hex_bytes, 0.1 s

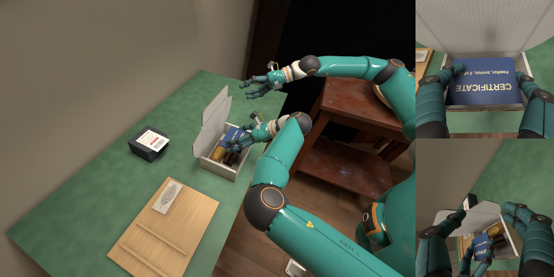R 170 423 675, -86 51 10, 49 75 45, 67, tips 0 -43 146, 12 41 146, -12 41 146. L 120 521 500, -69 63 36, 51 7 86, 102, tips 0 64 145, 12 -44 148, -12 -67 145. Base. Camera 641, 2 73 69, 100 -2 0

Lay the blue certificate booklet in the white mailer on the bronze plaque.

80080080080080080077C8008008008008008008008008007F880181F8007F28004E7800800800800800800800800800800800800
